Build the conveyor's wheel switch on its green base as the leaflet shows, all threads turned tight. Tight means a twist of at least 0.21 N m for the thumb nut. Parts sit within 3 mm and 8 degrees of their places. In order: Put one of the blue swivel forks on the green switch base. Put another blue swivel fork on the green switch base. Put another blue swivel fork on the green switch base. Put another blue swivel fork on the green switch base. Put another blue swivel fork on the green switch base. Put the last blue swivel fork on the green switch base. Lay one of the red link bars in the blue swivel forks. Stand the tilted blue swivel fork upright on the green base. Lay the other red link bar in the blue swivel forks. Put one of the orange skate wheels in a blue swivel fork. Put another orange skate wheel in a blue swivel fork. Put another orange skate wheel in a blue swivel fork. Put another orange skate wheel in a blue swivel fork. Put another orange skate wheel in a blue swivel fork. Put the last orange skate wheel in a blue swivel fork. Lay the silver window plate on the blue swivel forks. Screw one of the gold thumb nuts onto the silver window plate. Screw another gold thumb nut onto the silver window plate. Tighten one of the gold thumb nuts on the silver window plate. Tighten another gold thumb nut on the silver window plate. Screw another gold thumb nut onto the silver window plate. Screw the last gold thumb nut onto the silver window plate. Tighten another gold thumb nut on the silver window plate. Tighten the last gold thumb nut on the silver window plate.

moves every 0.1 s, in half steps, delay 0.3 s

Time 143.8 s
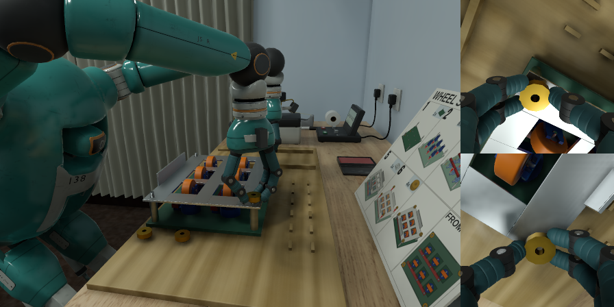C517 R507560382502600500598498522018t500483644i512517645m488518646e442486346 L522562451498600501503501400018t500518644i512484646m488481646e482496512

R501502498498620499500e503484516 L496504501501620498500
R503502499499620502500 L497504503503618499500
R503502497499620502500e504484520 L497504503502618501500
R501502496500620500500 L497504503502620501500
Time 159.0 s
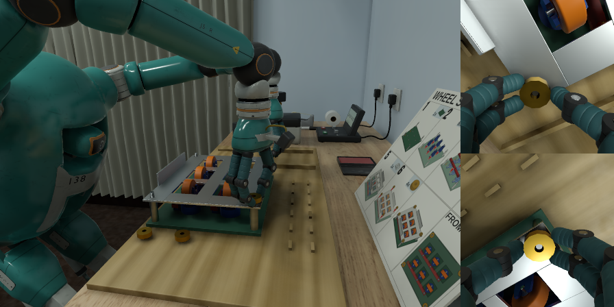C517 R507560383500600500437500422025t500479645i512522646m488519646e443478354 L521562452500600500425500566025t500521645i512479647m488479646e482500515

R498502499500382500500t500499500m500501500e500514487 L501500498498380499500t500501500m500499500
R500500500502382501500m500502500 L501498498500382500500t500501500
R500500500502382501500 L500500500499382502500t500501500
R498500499502380501500t500498500m500502501e497516484 L500500500499380502500
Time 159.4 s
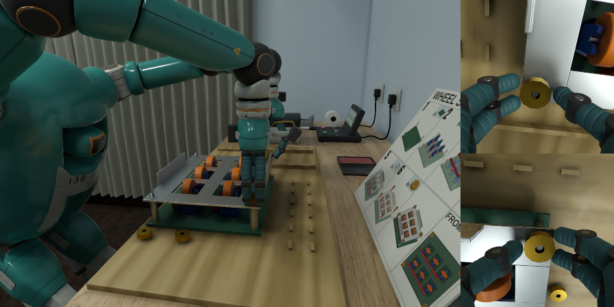C517 R507560383500600499501499400027t500478645i512523646m488521645e443481352 L521562451499600500400499503031t500524645i512476647m488477647e482499515

R498500499502380501500i500501500 L501498498500380500500
R498500499500382500500m500501501e499514489 L501500498500382500500e497486495
R501500498500382500500m500501500 L503502499498382499500
R501500498502380501500t500499501e499512491 L502500501498380499500
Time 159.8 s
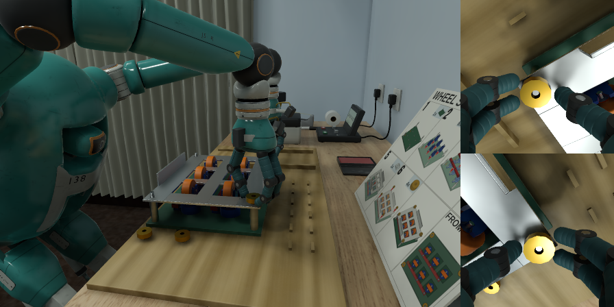C517 R507560383500600500585500448030t500476645i512523646m488523646e443485348 L521562451500600500444500417032t500525645i512475647m488476647e482497514

R501502498502380501500 L501500503499380502500
R500500500502382501500 L502498501499382502500
R501500498502382501500e500512494 L502500501500382500500
R503498499503380499500 L500500500500380500500e497486495
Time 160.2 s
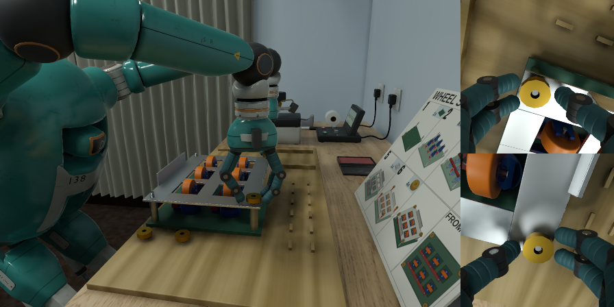C517 R507560382500600500597500523032t500475645i512524646m488524646e443488346 L521562451500600500519500402032t500525645i512475647m488476647e481495514

R502498501501380498500 L500500500500380500500
R502500501500382500500 L501500503500382500500
R502502501500382500500e503514499 L501500503497382501500e497484497
R502502501500380500500 L499500502497380501500
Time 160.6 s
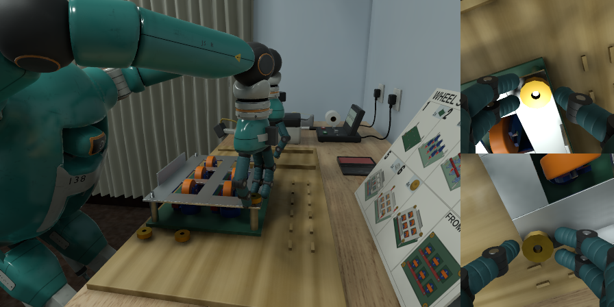C517 R507560382501600501533499594033t500474646i512524646m488524646e443492344 L521562451500600500593500463032t500525645i512475647m488476647e481492513

R501500503502380501500e504510501 L499498502500380500500
R501500503502382501500 L500500500500382500500
R502500501501382498500 L500500500497382501500
R500500500501382498500t500505500i500496500m500496500e503508499 L497500501497384501500t500496500i500505500m500504500
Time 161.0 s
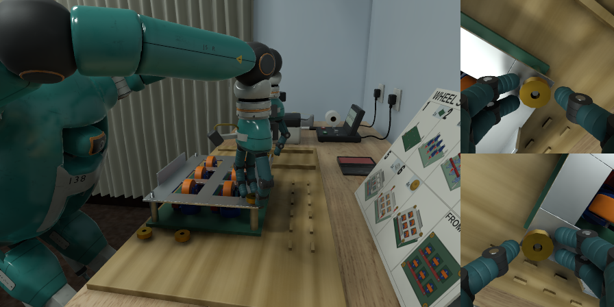C517 R508560382500600500448500585033t500474646i512524646m488524646e444495344 L521562452500600500587500549032t500525645i512475647m488476647e480489512

R499500502500394500500t500506500i500495500 L497500501500394500500t500495500i500506500m500505500e495484494
R499498502500410500500t500506500m500496500 L498498499500410500500m500505500
R500500500500444500500t500505500i500499500m500496500 L500500500500444500500t500495500i500505500m500505500
Rt500501500i500501500m500496501 L500502500t500495498i500505498m500504498
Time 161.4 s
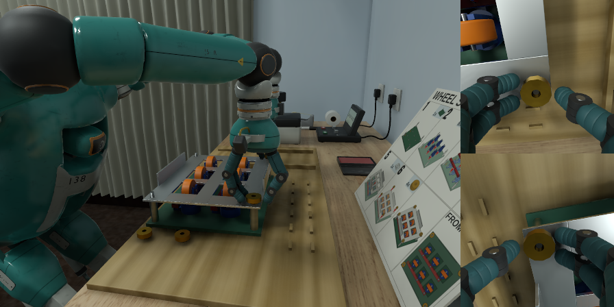C517 R508560382500600500401500515029t500477646i512523647m488523646e445497344 L521562452500600500519500598029t500523645i512477647m488477647e479486511

R500500500500508500500t500506498i500496499m500497499 L500500500500508500500t500484494i500513495m500511496
R500502500500530500500t500517493i500487496m500489496 L500500500500530500500t500476488i500520491m500518492
R500502500500564500500t500519492i500486495m500487495 L502500501500566500500t500482492i500515494m500513495
R498500499500596500500t500516493i500488496m500489496e497488501 L503500499500598500500t500482493i500516495m500513496e503510503
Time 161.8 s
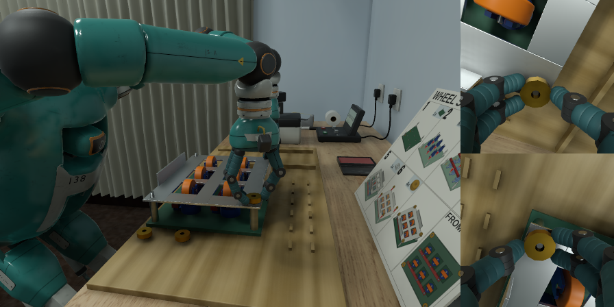C517 R508560382500600500402500482024t500480646i512522647m488520647e445497344 L521562452500600501486499599021t500520645i512481647m488482646e479485511

R498500499500612500500t500516493i500488496m500489496 L503498499500612500500t500482493
R498500499500618500500t500518492i500487496m500488496 L501498498501618498500t500480492i500517494m500514495
R497500501499620502500t500520491i500485495m500487495e499488504 L501500498501620498500t500478490i500519493m500516494
R497500501499620502500t500521490i500484494m500486494 L501500498501620498500t500483493i500515495m500512496
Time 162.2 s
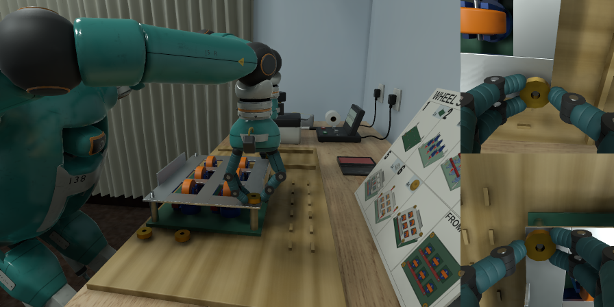C517 R508560382500600500407500536019t500482645i512519646m488518646e444496344 L521562452500600500540500592019t500518645i512482646m488483646e479488512

R497500503500618500500m500486495e497484503 L501500498503618499500t500482492i500516494m500513495e504512501
R497500503498618499500i500485495m500487495 L501500498503618499500t500480491m500514495
R497500503500618500500 L499500497500620500500t500485494i500513495m500510496
R496500505500620500500e498484506 L499500497500620500500t500484493i500514495m500511496e501506504
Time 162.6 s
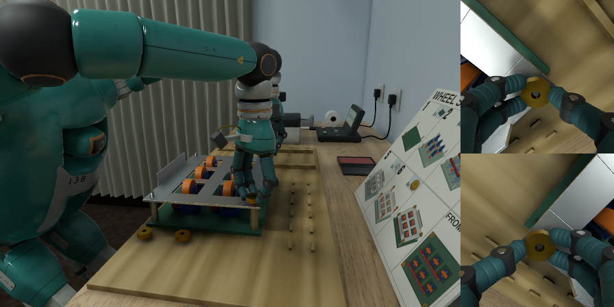C517 R508560382500600500470500595018t500482645i512519646m488517645e444493344 L521562451500600500596500526019t500519645i512482646m488483646e480491513

R498500506500620500500 L499500497501618498500t500485494i500513496m500510497
R498500506500618500500 L498500499501618498500t500486495i500512496m500509497
R500500506500618500500e503484511 L498500499500620500500t500485494i500513495m500510497
R500500506500618500500 L498500499502620501500t500483493i500515494m500512496
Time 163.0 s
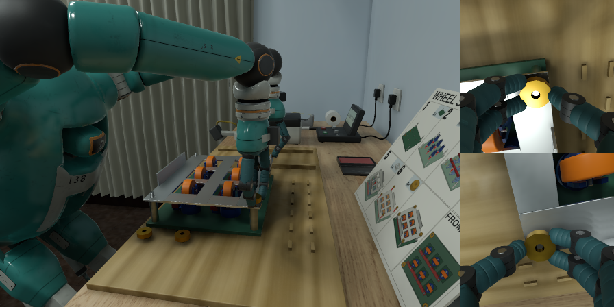C517 R507560381501600500555500583018t500482645i512518646m488517645e443491345 L521562451500600500581500442019t500519645i512482647m488483646e481493513

R500500506498620499500e502482513 L498502499501620498500t500485494i500513495m500510497
R503500505498620499500 L498500499501620498500t500483493i500514495m500511496
R503500505500618500500e503482516 L497500501500618500500t500486494i500512495m500510496
R503500505500618500500 L497502501500618500500t500484493i500514495m500511496
